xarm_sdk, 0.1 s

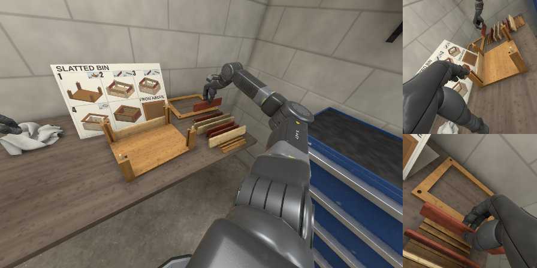R 460 -679 124, 0 0 -100, 94 -34 0, 3, tips 14 37 124, 24 54 126, 5 55 125, -10 43 56, -22 42 51. L 578 21 213, 1 -35 -94, -2 94 -35, 96, tips 15 12 123, 21 -106 124, 4 -106 125, -13 -107 122, -28 -104 102. Base. Head -54 36. Camera 125 -74 475, 37 -66 -65, -80 -58 13
right.set_servo_cartesian([460.2, -679.4, 123.9, -179.9, 0.3, 69.8])
right.set_gripper_position(24)
right.move_thumb(14.2, 36.8, 124.1)
right.move_index(24.2, 54.5, 125.7)
right.move_middle(4.8, 54.6, 125.1)
right.move_ring(-9.9, 43.4, 55.8)
right.move_little(-22.1, 41.8, 51.1)
left.set_servo_cartesian([578.1, 21.4, 212.8, -159.4, 0.0, -178.7])
left.set_gripper_position(850)
left.move_thumb(15.1, 12.0, 123.1)
left.move_index(21.1, -105.7, 124.2)
left.move_middle(4.0, -106.2, 125.3)
left.move_ring(-12.5, -106.9, 121.6)
left.move_little(-28.1, -104.4, 102.2)
base.move(0.0, 0.0, 0.0)
head.move(-54.5, 35.5)

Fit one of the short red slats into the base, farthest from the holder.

right.set_servo_cartesian([459.7, -679.5, 126.0, -179.8, 0.3, 69.9])
right.set_gripper_position(0)
right.move_thumb(19.1, 71.7, 106.2)
right.move_index(19.4, 36.5, 117.4)
right.move_middle(5.0, 38.1, 115.9)
right.move_ring(-10.1, 42.8, 55.9)
right.move_little(-21.7, 41.8, 51.3)
left.set_servo_cartesian([578.2, 21.3, 212.8, -159.4, 0.0, -178.7])
base.move(0.2, 0.2, 0.0)
head.move(-54.4, 35.5)
